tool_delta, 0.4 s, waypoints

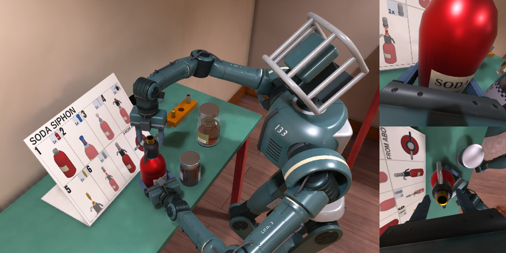R -131 835 873, 0 100 0, 98 0 -18, 62. L -137 1035 883, -48 17 86, 87 0 49, 93. Base. Camera 1914, 0 66 75, 100 0 0

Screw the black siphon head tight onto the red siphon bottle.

R500500500500500400500 L500500500502500500483 B499500500
